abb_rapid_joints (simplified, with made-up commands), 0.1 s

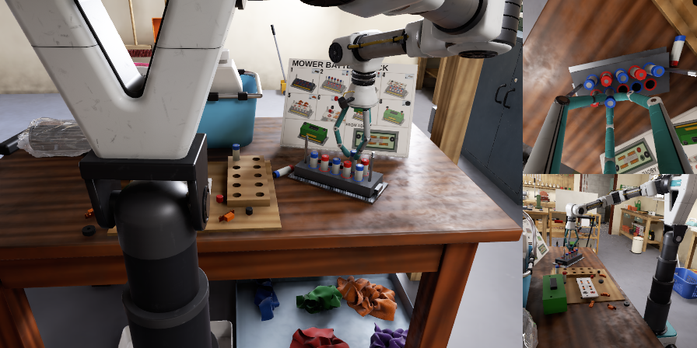R joints 64 51 -85 83 74 -73 17, 608 -382 94, 2 0 -100, 96 28 2, 15, tips 0 -13 199, 12 7 199, -12 7 200. Torso joints 479. Base. Camera -447 -154 596, 88 2 -47, 3 -100 0
MoveAbsJ [64.3,51.1,-84.6,82.9,74.4,-72.5,17.2], v10, fine, tool0;
g_MoveTo 14.7;
Set_thumb [0.0,-13.1,198.6];
Set_index [12.2,7.3,199.1];
Set_middle [-12.0,7.2,199.5];
Set_torso [479.3];
Set_base [0.0,0.0,0.0];

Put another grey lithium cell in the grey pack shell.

MoveAbsJ [63.8,50.7,-84.6,82.1,74.2,-71.9,16.9], v40, fine, tool0;
g_MoveTo 12.8;
Set_thumb [0.0,5.0,192.5];
Set_index [-14.5,-6.2,187.1];
Set_middle [14.8,-8.8,186.7];
